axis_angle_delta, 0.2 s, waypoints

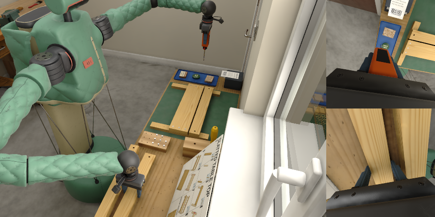R 578 -497 18, 0 0 -100, -100 0 0, 55. L 666 541 271, 2 0 -100, 0 -100 0, 42. Base. Camera 904 -1049 1009, -24 73 -64, 95 32 0

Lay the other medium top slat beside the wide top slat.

right position: 0.0 0.0 0.4; gripper: 4.5
left position: 0.0 0.0 0.1; gripper: 3.2
base: 0.0 0.0 0.0
